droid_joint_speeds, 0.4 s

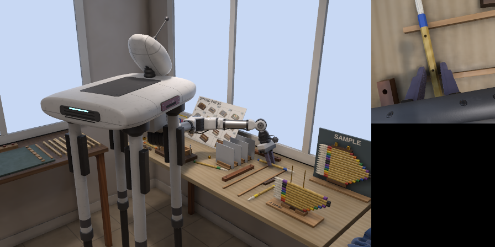R joints -3 81 86 78 87 73 34, 706 -435 805, -11 -37 -92, -96 28 0, 26. Torso joints 575. Base. Camera -1072 -856 1665, 83 45 -33, 48 -88 -1

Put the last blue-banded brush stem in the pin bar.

[0.00, 0.00, 0.00, 0.00, 0.00, 0.00, 0.00, 1.00, 0.000, 0.000, 0.000, 0.000]
